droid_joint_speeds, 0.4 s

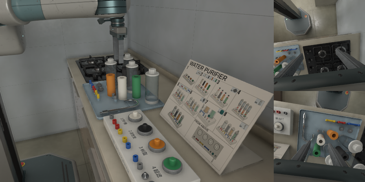R joints 94 36 -96 111 -88 86 -105, 557 -146 237, -1 0 -100, 0 100 0, 68. L joints 124 77 -90 126 -62 112 -125, 381 415 452, 0 0 -100, 0 100 0, 128. Torso joints 784. Base. Camera 239 -1180 532, 34 85 -40, 93 -38 -1

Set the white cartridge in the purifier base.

[-0.20, -0.07, -0.08, -0.13, -0.20, -0.13, -0.03, 0.47, 0.00, 0.00, 0.00, 0.00, 0.00, 0.00, 0.00, 0.00, 0.000, 0.000, 0.000, 0.000]
